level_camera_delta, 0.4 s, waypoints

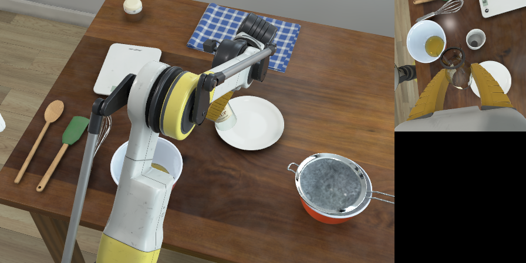R 33 1067 904, -34 94 1, 21 7 98, 54. Camera 2026, -1 79 61, 100 1 0

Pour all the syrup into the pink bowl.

R574519562511512531490
